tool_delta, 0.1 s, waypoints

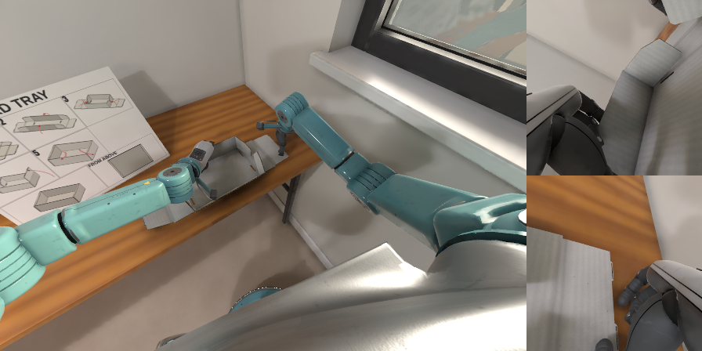R 63 524 485, -2 97 -24, 5 24 97, 30, tips 16 16 107, 16 77 107, 6 44 75. L -191 493 417, -19 85 50, -29 44 -85, 49, tips 9 -5 124, 13 -95 125, 6 -43 73. Base. Camera 527, 0 82 57, 100 0 0

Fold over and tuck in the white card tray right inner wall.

R506498504500499500501t500500500i499501500m500500500 L503507514501500501503t507504500i502504501m500500499 B500500500
